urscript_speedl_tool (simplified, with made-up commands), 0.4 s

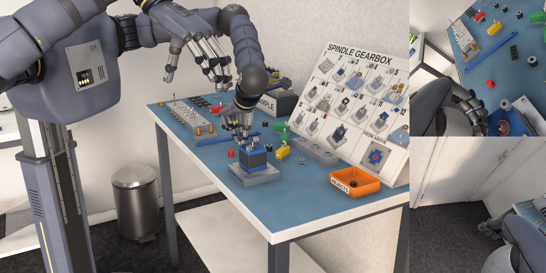R -25 192 730, 0 100 0, 87 0 -49, 96, tips 15 -12 123, 21 106 124, 4 106 125, -13 107 122, -28 104 102. L 78 468 1100, -1 100 0, 37 0 -93, 6, tips 15 -35 125, 24 -57 125, 6 -57 125, -10 -43 56, -22 -42 51. Base. Camera 575, -2 38 92, 100 5 0

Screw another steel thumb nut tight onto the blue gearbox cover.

right: speedl(in_tool([0.000, 0.000, 0.000, 0.00, 0.00, 0.00]), a=5)
right: rq_move(0)
right: set_thumb([0.000, 0.000, 0.000])
right: set_index([0.000, 0.000, 0.000])
right: set_middle([0.000, 0.000, 0.000])
right: set_ring([0.000, 0.000, 0.000])
right: set_little([0.000, 0.000, 0.000])
left: speedl(in_tool([-0.001, 0.001, -0.007, 0.01, 0.00, -0.44]), a=5)
left: rq_move(229)
left: set_thumb([0.003, 0.031, 0.008])
left: set_index([0.005, -0.020, 0.005])
left: set_middle([0.000, -0.014, 0.005])
left: set_ring([0.000, 0.000, 0.000])
left: set_little([0.000, 0.000, 0.000])
set_base([0.000, 0.000, 0.000])
